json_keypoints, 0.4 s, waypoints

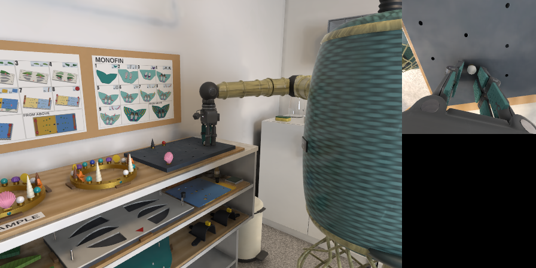R 528 -497 871, 0 0 -100, 54 -84 0, 33. Base. Camera 332 661 1162, 19 -96 -21, -98 -20 0
{"arm": {"points": [527.7, -497.5, 990.7, 513.9, -474.8, 870.7, 542.5, -520.0, 870.8]}, "base": [0.0, 0.0, 0.000]}

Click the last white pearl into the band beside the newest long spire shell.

{"arm": {"points": [527.7, -497.8, 990.6, 522.8, -489.1, 870.6, 533.7, -506.3, 870.6]}, "base": [0.0, 0.2, 0.000]}
